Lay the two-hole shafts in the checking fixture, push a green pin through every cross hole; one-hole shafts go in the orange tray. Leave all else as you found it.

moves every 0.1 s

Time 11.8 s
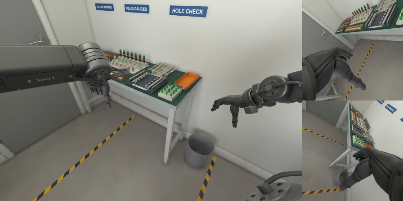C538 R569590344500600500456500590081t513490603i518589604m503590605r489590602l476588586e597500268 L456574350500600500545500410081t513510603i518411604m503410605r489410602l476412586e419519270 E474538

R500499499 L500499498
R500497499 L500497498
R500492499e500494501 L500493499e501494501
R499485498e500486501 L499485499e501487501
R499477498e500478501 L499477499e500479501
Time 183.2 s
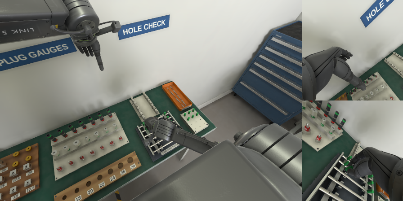C552 R497660329498600505450495587005t513529605i518548605m503546605r492534555l482533550e579617276 L452569351500600500548500412081t513510603i518411604m503410605r489410602l476412586e418514270 E471552

R496508497499500494500
R497506497499500495500
hold
hold
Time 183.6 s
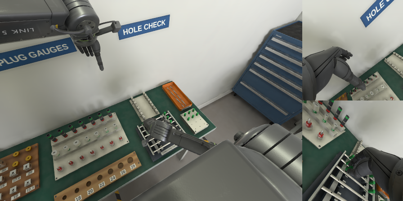C552 R496662329504600504450499587005t513529605i518548605m503546605r492534555l482533550e576618277 L452569351500600500548500412081t513510603i518411604m503410605r489410602l476412586e418514270 E471552

hold
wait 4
R499502499
R499504499
R499505499
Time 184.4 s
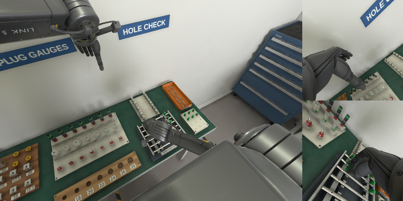C552 R496663329504600504450499587005t513529605i518548605m503546605r492534555l482533550e576618277 L452569351500600500548500412081t513510603i518411604m503410605r489410602l476412586e418514270 E471552

R500503499
hold
hold
hold
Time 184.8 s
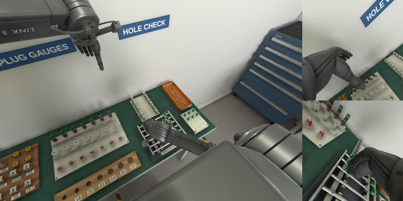C552 R496664329504600504450499587005t513529605i518548605m503546604r492534555l482533550e575619277 L452569351500600500548500412081t513510603i518411604m503410605r489410602l476412586e418514270 E471552

hold
hold
R500502499500500501500
R500505499499500501500
R501507499
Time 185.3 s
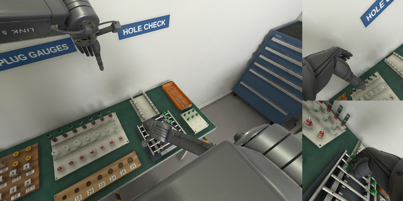C552 R496664329504600503450499587005t513529605i518548605m503546604r492534555l482533550e576619277 L452569351500600500548500412081t513510603i518411604m503410605r489410602l476412586e418514270 E471552

R501508499
hold
hold
hold
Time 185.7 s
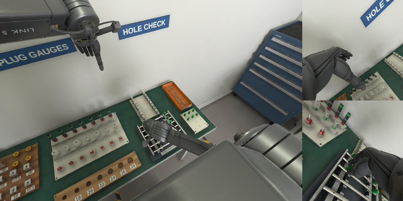C552 R496666329503600503450499587005t512529605i518548605m503546604r492534555l482533550e576619276 L452569352500600500548500412081t513510603i518411604m503410605r489410602l476412586e418514270 E471552

hold
Rt500501500i500500501m500501501
Rt500501500i500500501m500500501
Rt500499500i500500499m500501500
R500497498t500499500i500500499m500501499
R500490498501500501500t500498500i500502499m500502499e504497503
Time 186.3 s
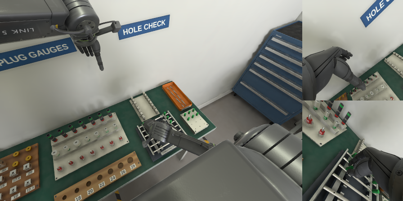C552 R496666329503600503450499587008t512528605i518549605m503547605r492534555l482533550e576619276 L452569351500600500548500412081t513510603i518411604m503410605r489410602l476412586e418514270 E471552

R502483497502500502500t500498500m500503500
R508484495506500506500t500498500i499503500
R512489493509500509500i500502500m500503500
R512500493508500509500i501502500m501503500
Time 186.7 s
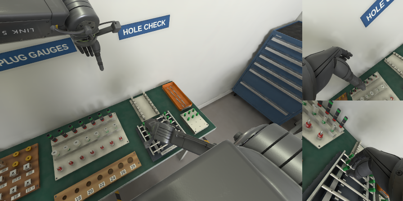C552 R498662328498600507451493587013t512526605i517552605m503550605r492534555l482533550e580617274 L452569351500600500548500412081t513510603i518411604m503410605r489410602l476412586e418514270 E471552

R509508494506500506500i502501500
R504514496m502502501
R501515498
R500515499i501500500
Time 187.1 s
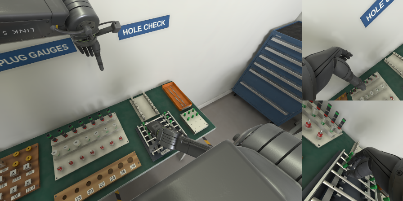C552 R500665327493599513451486586015t512525605i519553605m505553605r492534555l482533550e583616270 L452569352500600500548500412081t513510603i518411604m503410605r489410602l476412586e418514270 E471552

R500513499500500500500
hold
hold
hold
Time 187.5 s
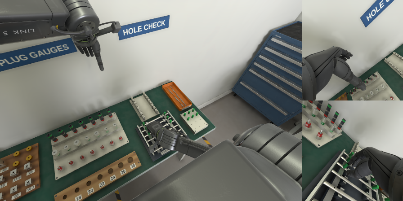C552 R499666328491599514451483586015t512525605i520553604m505553605r492534555l482533550e582616270 L452569352500600500548500412081t513510603i518411604m503410605r489410602l476412586e418514271 E471552

Ri500500502
hold
hold
R502507498
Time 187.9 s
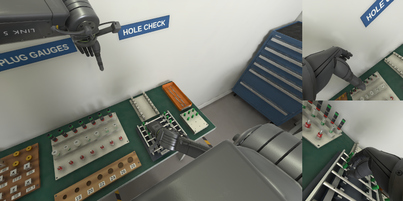C552 R499666328491599514451483586015t512525605i519553606m505553605r492534555l482533550e583616270 L452569352500600500548500412081t513510603i518411604m503410605r489410602l476412586e418514271 E471552

R502503498
R505496500
R510489503498500498500
R523487509498500498500
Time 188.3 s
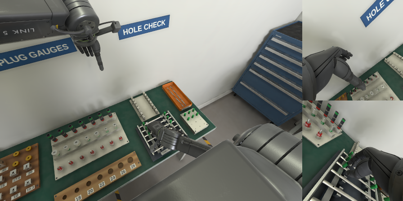C552 R501665328492599513451485586015t512525605i520554606m505553605r492534555l482533550e584615270 L452569352500600500548500412081t513510603i518411604m503410605r489410602l476412586e418514270 E471552

R535488515i500499499
R548493520498500498500i500500499e537467519
R554497524498500498500e539461521
R558500526497500498500
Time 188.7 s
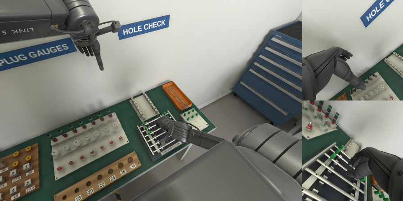C552 R514662333494599511451488586015t512525605i520553605m505553605r492534555l482533550e594606275 L452569351500600500548500412081t513510603i518411604m503410605r489410602l476412586e418514270 E471552

R559501528
R560501528498500499500
R560501527498500498500
R559501527498500498500
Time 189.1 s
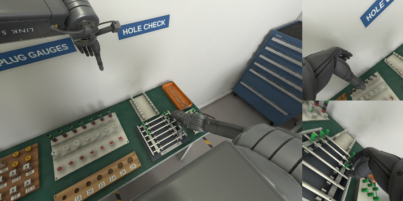C552 R533663342495600508451491586015t512525605i520553605m505553605r492534555l482533550e605591281 L452569351500600500548500412081t513510603i518411604m503410605r489410602l476412586e418514270 E471552

R557502526498500498500
R551504524
R544506520
R532506514
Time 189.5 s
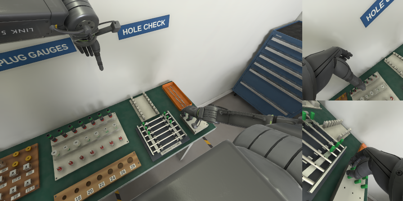C552 R550664350496600506450493586015t512525605i520553605m505553605r492534555l482533550e609580286 L452569351500600500548500412081t513510603i518411604m503410605r489410602l476412586e417514270 E471552

R522505508
R511503503
R505501501
hold
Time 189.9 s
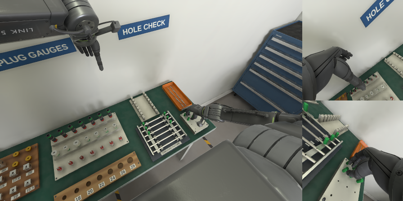C552 R555666353496600506450493587015t512525605i520553605m505553605r492534555l482533550e610578287 L452569351500600500548500412081t513510603i518411604m503410605r489410602l476412586e417514270 E471552

hold
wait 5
R499499497
hold
hold
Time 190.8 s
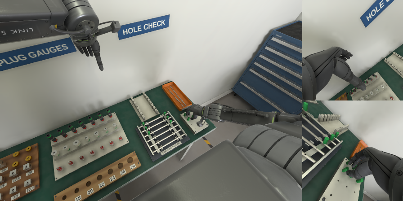C552 R555666353496600506450493587015t512525605i520553605m505553605r492534555l482533550e610578287 L452569351500600500548500412081t513510603i518411604m503410605r489410602l476412586e417514270 E471552

hold
hold
R499501499
R499504499
R499509499
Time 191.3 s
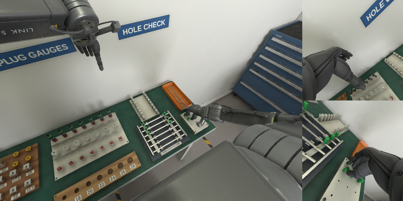C552 R555667353496600506450493587015t512525605i520553605m505553605r492534555l482533550e610578287 L452569351500600500548500412081t513510603i518411604m503410605r489410602l476412586e417514270 E471552

R500512498
R500511499
R499509498
hold
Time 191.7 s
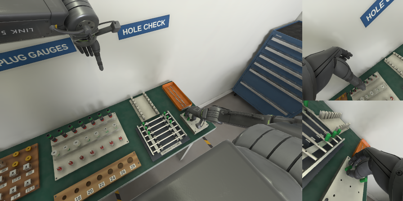C552 R555670353496600506450493587015t512525605i520553605m505553605r492534555l482533550e608582287 L452569351500600500548500412081t513510603i518411604m503410605r489410602l476412586e417514270 E471552

hold
hold
hold
Rt501504500i498494500m498495500
Rm498493500
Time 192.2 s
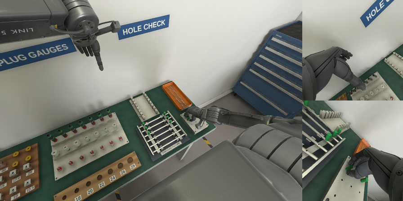C552 R555671353496600506450493587011t513527605i519551606m504551606r492534555l482533550e608582286 L452569351500600500548500412081t513510603i518411604m503410605r489410602l476412586e417514270 E471552

hold
hold
Rt500503499m500498499
Rt500504499i499498499m500498499
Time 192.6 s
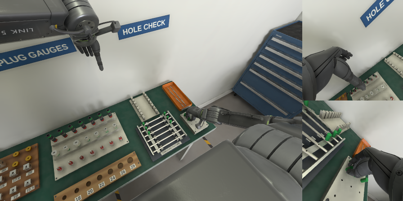C552 R555671353496600506450493587007t513529605i518548606m503547606r492534555l482533550e608582286 L452569351500600500548500412081t513510603i518411604m503410605r489410602l476412586e417514270 E471552

Rt500505498m500497498
Rt500505498i499497498
Rt500506498m500497498
Ri500496498
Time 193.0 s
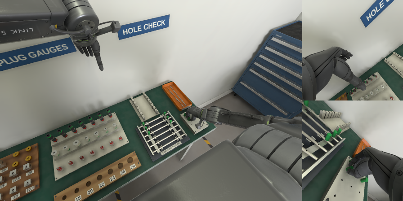C552 R555671353496600506450493587005t513529604i517548605m503547605r492534555l482533550e608582286 L452569351500600500548500412081t513510603i518411604m503410605r489410602l476412586e417514270 E471552

hold
hold
R500496499
R500493499
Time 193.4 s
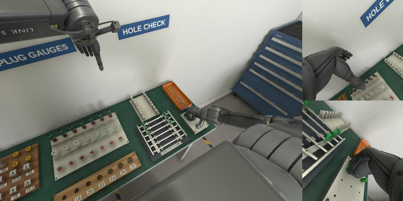C552 R555670353496600506450493587005t513529604i517548604m503546605r492534555l482533550e608582286 L452569351500600500548500412081t513510603i518411604m503410605r489410602l476412586e417514270 E471552

R500486499
R500480498
R497471497
R492466494
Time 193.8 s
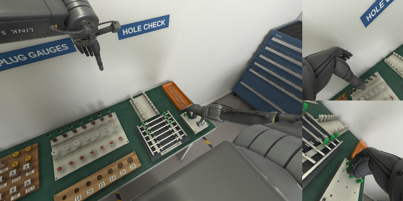C552 R555664353497600506450493587005t513529604i517548604m503546605r492534555l482533550e610578287 L452569351500600500548500412081t513510603i518411604m503410605r489410602l476412586e417514270 E471552

R481466488e506479504
R469471482
R459482476
R454493474
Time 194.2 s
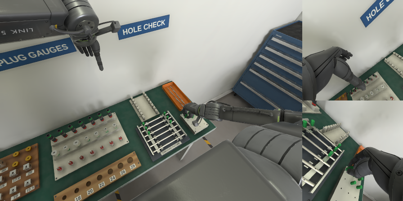C552 R545656348497600506451493587005t513529604i517548604m503546605r492534555l482533550e611574287 L452569351500600500548500412081t513510603i518411604m503410605r489410602l476412586e417514270 E471552

R456503475
R462508478
R472509484
R482507489
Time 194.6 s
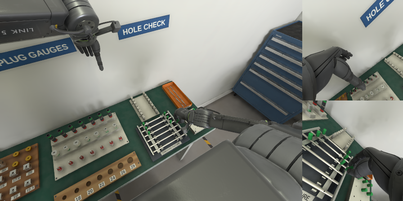C552 R534658341497600506450493587005t513529604i517548604m503546605r492534555l482533550e608586283 L452569351500600500548500412081t513510603i518411604m503410605r489410602l476412586e417514270 E471552

R490504494
hold
hold
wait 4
R501499499
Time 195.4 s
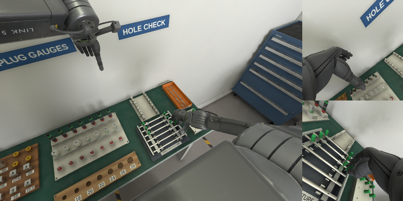C552 R532659340496600506450493587005t513529604i517548604m503546605r492534555l482533550e606588282 L452569351500600500548500412081t513510603i518411604m503410605r489410602l476412586e417514270 E471552

hold
hold
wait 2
R498501497500500499500
R497504496
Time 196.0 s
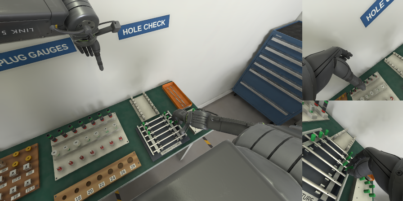C552 R533659340497600506450493587005t513529604i517548604m503546605r492534555l482533550e606588282 L452569351500600500548500412081t513510603i518411604m503410605r489410602l476412586e417514270 E471552

R496507494500500497500
R496509494
R496508494501500497500
R497506496501500497500
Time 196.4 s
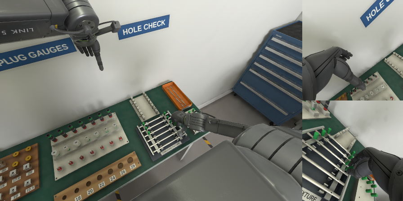C552 R532662339499600506450495587005t513529604i517548604m503546605r492534555l482533550e605591281 L452569351500600500548500412081t513510603i518411604m503410605r489410602l476412586e417514270 E471552

hold
R499501498
hold
hold
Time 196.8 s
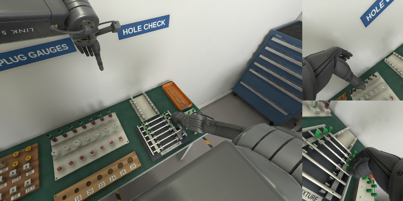C552 R531663339501600506450495586005t513529604i517548604m503546605r492534555l482533550e604593281 L452569351500600500548500412081t513510603i518411604m503410605r489410602l476412586e417514270 E471552

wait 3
R500501499
R499503499
R499504499
R500503499
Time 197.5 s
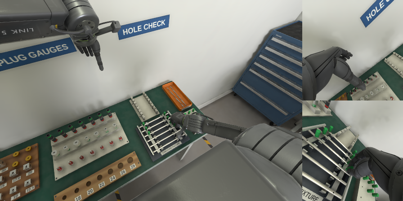C552 R531664339501600506450495586005t513529604i517548604m503546605r492534555l482533550e604593281 L452569351500600500548500412081t513510603i518411604m503410605r489410602l476412586e417514270 E471552

R500502499
hold
hold
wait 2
R499501500497501498500
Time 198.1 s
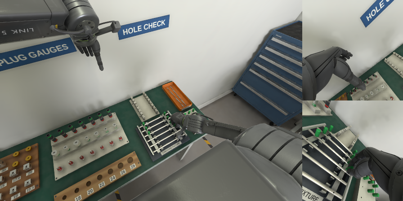C552 R531664339501600507450495586005t513529604i517548604m503546604r492534555l482533550e603594281 L452569351500600500548500412081t513510603i518411604m503410605r489410602l476412586e418514270 E471552

R498502502494500496500
R498505502494500496500
R498507501496500497500
R499507499
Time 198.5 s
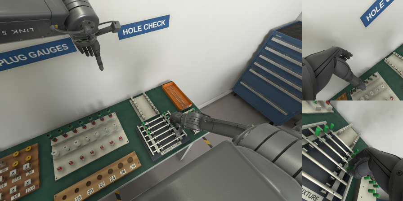C552 R531665340505600501450502587005t513529604i517547604m503546604r492534555l482533550e602594284 L452569352500600500548500412081t513510603i518411604m503410605r489410602l476412586e418514270 E471552

hold
hold
hold
hold
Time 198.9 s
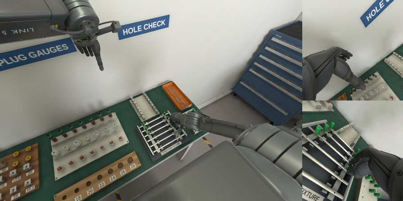C552 R531666340505600501450502587005t513529604i517547604m503546604r492534555l482533550e601595284 L452569352500600500548500412081t513510603i518411604m503410605r489410602l476412586e418514270 E471552

hold
Rt499500500i500500501m500500501
Rt501500500i500500501m500499500
Rt500499500i500501500m500501500
R499498499t500499500i500501499m500502499
